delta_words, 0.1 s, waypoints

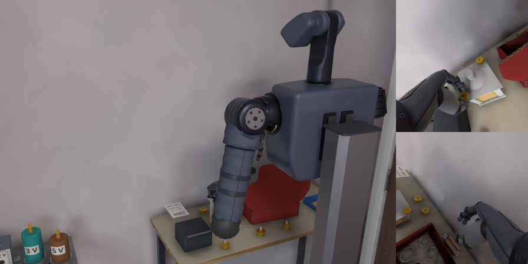R 259 681 1632, 0 100 0, -72 0 70, 29, tips 15 25 125, 24 69 126, 6 69 125, -10 40 66, -21 39 60. L 98 805 1414, -1 100 0, 51 0 -86, 20, tips 15 -28 125, 24 -63 126, 6 -65 126, -10 -40 66, -22 -39 59. Camera 1721, 0 33 95, 100 0 0

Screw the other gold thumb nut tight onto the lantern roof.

R left 1 up 1 close 1t500500500i500500500m500500500r500500500l500500500 L left 1 close 16t500499499i500503500m500502500r500500500l500500500
